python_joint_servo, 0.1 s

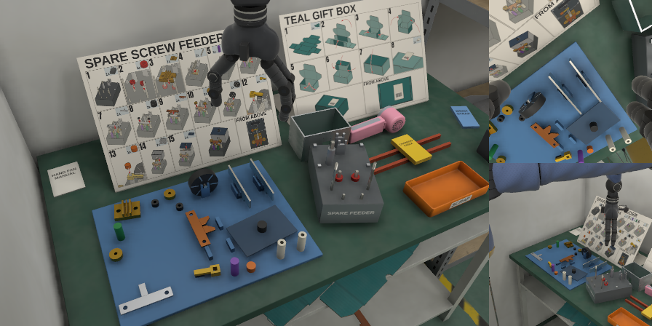R joints 94 43 -115 91 -68 5 -72, 796 -332 196, -4 2 -100, -87 -50 3, 127, tips 0 -76 177, 15 74 178, -15 74 178. Torso joints 898. Base. Camera 268 198 734, 52 -51 -69, -69 -72 0
arm.servo_j([1.646, 0.749, -2.012, 1.595, -1.192, 0.083, -1.251])
arm.gripper.move(0.127)
arm.move_thumb(0.000, -0.076, 0.177)
arm.move_index(0.015, 0.074, 0.178)
arm.move_middle(-0.015, 0.074, 0.178)
torso.move(0.898)
base.move(0.000, 0.000, 0.000)

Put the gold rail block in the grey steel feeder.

arm.servo_j([1.612, 0.679, -1.960, 1.553, -1.217, 0.090, -1.035])
arm.move_thumb(0.000, -0.075, 0.177)
torso.move(0.899)
base.move(0.000, 0.000, 0.001)
